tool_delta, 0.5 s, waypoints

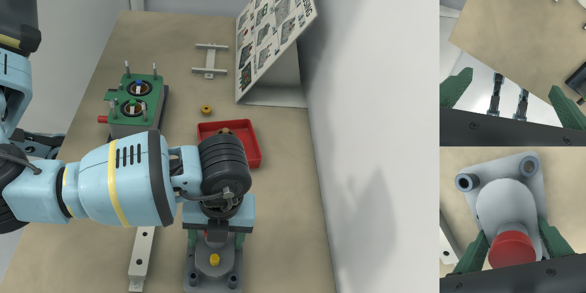R 23 608 319, -1 100 0, 100 1 -4, 68. L -215 428 1012, 0 100 0, 33 0 -94, 110. Base. Camera 661, 4 75 66, 100 -5 0

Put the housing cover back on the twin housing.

R500499483500500500487 L500500500 B500500500
